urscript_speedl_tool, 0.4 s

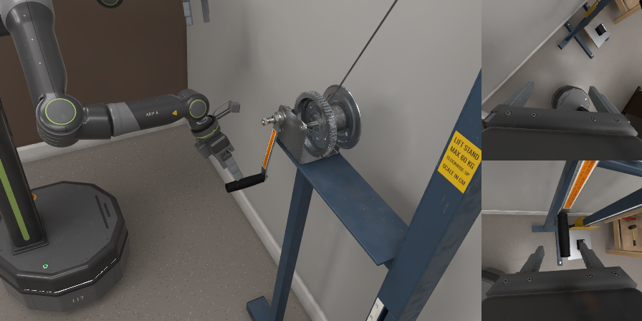R 24 836 889, 48 87 -9, 42 -32 -85, 71. L -101 735 1510, 17 90 -40, -41 -31 -86, 110. Camera 1773, 4 67 74, 100 -6 0

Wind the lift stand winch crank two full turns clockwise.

speedl(in_tool([-0.136, -0.001, -0.155, 0.00, 0.00, 0.00]), a=5) # right
rq_move(90) # right
speedl(in_tool([-0.001, 0.000, -0.001, 0.00, 0.00, 0.00]), a=5) # left
rq_move(0) # left
